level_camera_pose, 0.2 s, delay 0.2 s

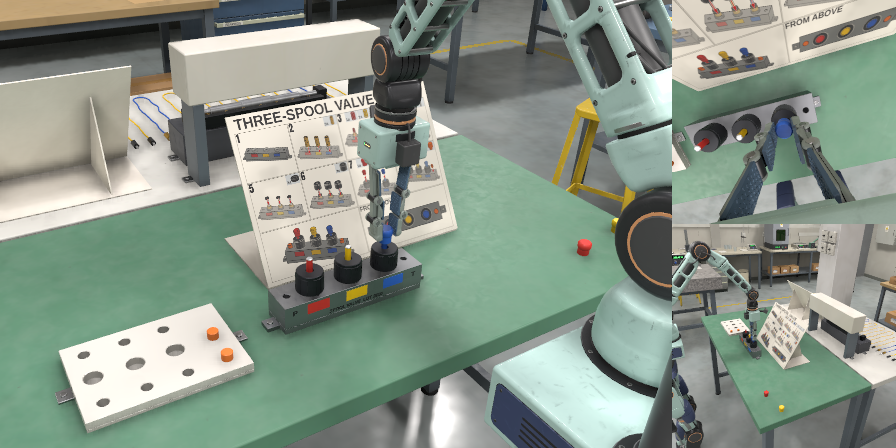R 94 565 976, -2 100 1, 86 1 51, 24. Base. Camera 695, 1 50 87, 100 -2 0
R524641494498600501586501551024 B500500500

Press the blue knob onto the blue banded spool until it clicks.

R524644494498600501586501551000
